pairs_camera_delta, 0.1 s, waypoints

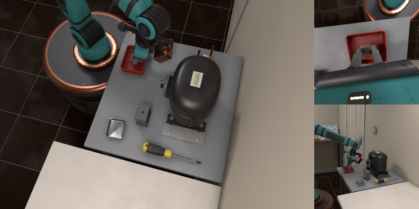R -82 -182 963, -31 31 90, 13 -92 36, 29. Camera 864, -3 -37 -93

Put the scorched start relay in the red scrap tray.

position x=+0 y=+3 z=+7 rotation rx=-0.2 ry=+0.7 rz=-0.2 grip=-10
